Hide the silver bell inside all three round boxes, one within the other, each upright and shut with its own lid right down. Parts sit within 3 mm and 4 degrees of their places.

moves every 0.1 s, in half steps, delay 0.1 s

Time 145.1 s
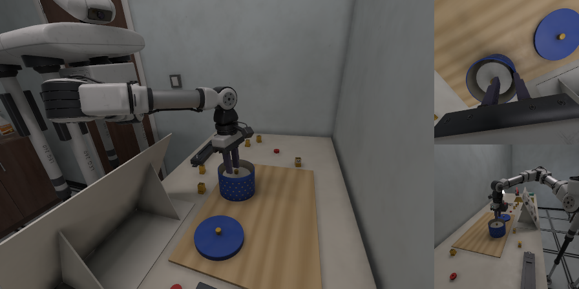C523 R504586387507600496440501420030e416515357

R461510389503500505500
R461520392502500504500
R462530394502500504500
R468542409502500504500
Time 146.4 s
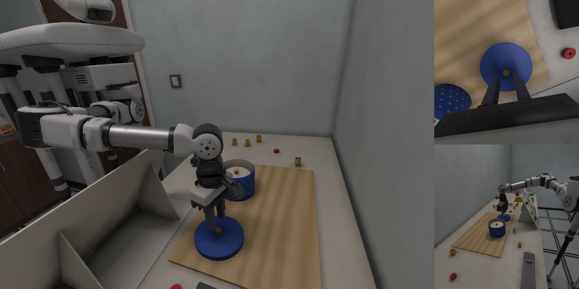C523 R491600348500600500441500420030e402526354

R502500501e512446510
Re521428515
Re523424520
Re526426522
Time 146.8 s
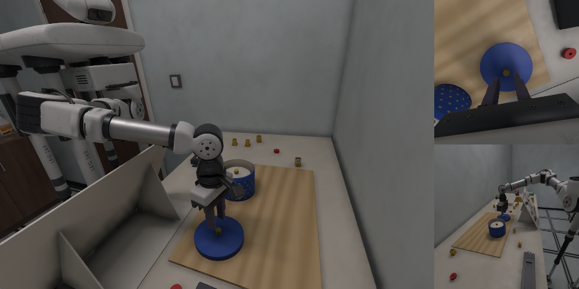C523 R491600348500600500441500420030e404518356

R502500501e529432525
Re532436527
Re532444527
hold
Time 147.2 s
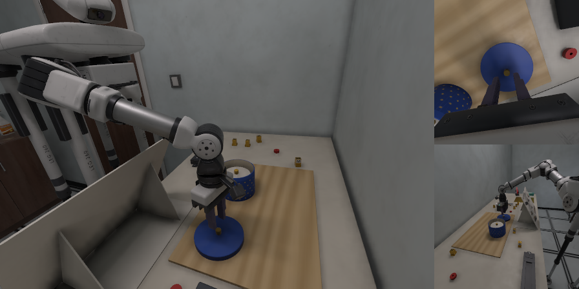C523 R491600348500600500440500420030e410503361

hold
hold
hold
R500508497
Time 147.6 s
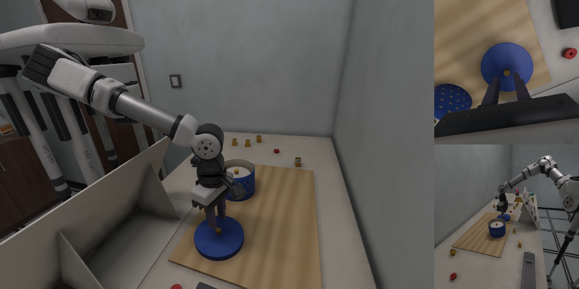C523 R491600348500600500440500420030e412499363

R500518497e498518490
R500534497e494536482
R498542499e491548479
R498538499e492544482
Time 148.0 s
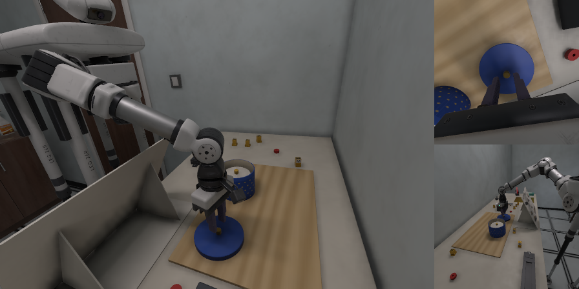C523 R491603348500600500440500420030e412503361

R500524500e492532488
R500510500
R500504500
hold
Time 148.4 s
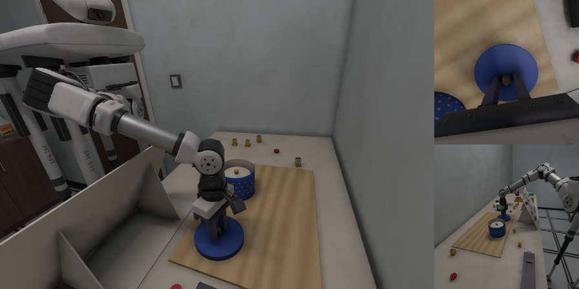C523 R491609348500600500440500420030e411510359

R502500501500500500483
hold
hold
hold
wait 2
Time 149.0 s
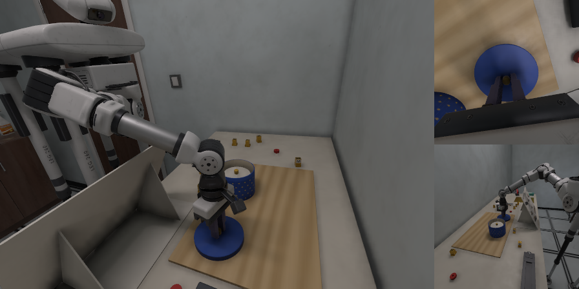C523 R491609348500600500440500420015e411510359

R500492500500500500497e491504498
R500478500e484508497
R500454506e476512495
R505428515e468518494
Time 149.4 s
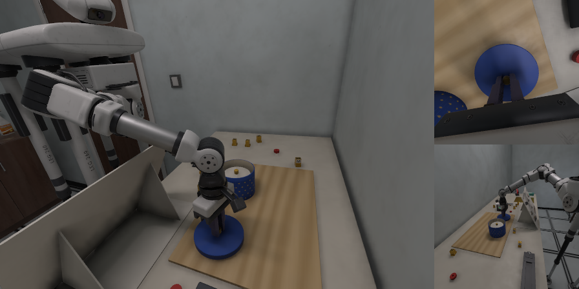C523 R491607348500600500440500420015e409511358

R512410532e474510496
R519408551e489506498
R528414569e510490504
R533430584e524494502
